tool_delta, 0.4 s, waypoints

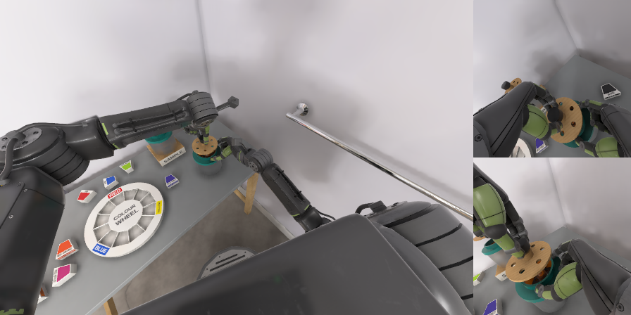R -90 507 418, -83 55 5, 4 -4 100, 41, tips 23 9 124, 19 85 126, 7 44 72, -10 40 64, -21 40 58. L -128 428 422, 0 100 0, 53 0 -85, 23, tips 15 -24 124, 23 -62 126, 6 -62 125, -9 -40 60, -21 -39 54. Base. Camera 607, 0 79 61, 100 0 0

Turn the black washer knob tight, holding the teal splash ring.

R488498509502497503498t492501500i496500500m500500500r500500500l500500500 L500499502500500598486t501484496i499509497m499506497r499499497l500499497 B500500500
